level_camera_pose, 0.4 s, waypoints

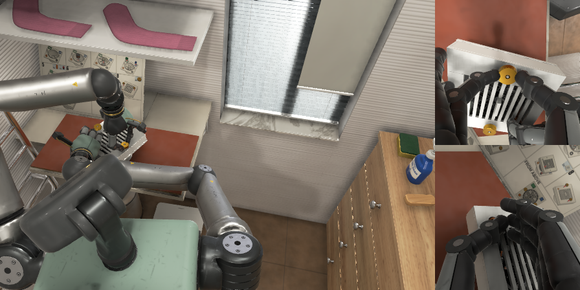R -405 819 696, -23 43 87, 60 -64 48, 0, tips 0 -7 143, 23 1 146, 0 6 148, -23 5 147. L -282 820 671, 0 100 1, -44 1 -90, 17, tips 0 18 144, 23 -78 145, 0 -17 146, -23 -78 145. Base. Camera 944, 2 77 63, 100 -2 0
R399705424477543587560436548000t500500500i500500500m500500500r500500500 L429705418500600501456501410017t500500500i500500500m500500500r500500500 B500500500

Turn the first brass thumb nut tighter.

R399706424477544587560436548000t500500501m500496499r500495498 L430705418500600501448501414003t500473487m500539477
